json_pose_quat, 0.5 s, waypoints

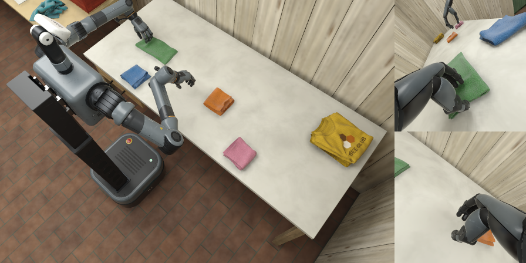R 488 -204 905, 1 0 -100, 98 -18 1, 36, tips 17 20 124, 26 73 125, 6 73 125, -15 74 121. L 616 272 833, 1 -10 -100, -4 99 -10, 44, tips 17 -17 124, 26 -77 125, 6 -77 124, -15 -77 121. Base. Camera -128 -928 2230, 30 32 -90, 66 -75 -4
{"right": {"position": [0.488, -0.204, 0.905], "rotation": [0.002, 0.767, 0.642, 0.004], "gripper": 0.036, "thumb": [0.017, 0.020, 0.124], "index": [0.026, 0.073, 0.125], "middle": [0.006, 0.073, 0.125], "ring": [-0.015, 0.074, 0.121]}, "left": {"position": [0.616, 0.272, 0.833], "rotation": [0.002, -0.019, 0.999, -0.050], "gripper": 0.044, "thumb": [0.017, -0.017, 0.124], "index": [0.026, -0.077, 0.125], "middle": [0.006, -0.077, 0.124], "ring": [-0.015, -0.077, 0.121]}, "base": [0.000, 0.000, 0.000]}

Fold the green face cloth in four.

{"right": {"position": [0.488, -0.205, 0.904], "thumb": [0.017, 0.021, 0.123]}, "left": {"position": [0.616, 0.270, 0.821], "rotation": [-0.001, -0.020, 0.999, -0.050], "index": [0.026, -0.076, 0.124]}}
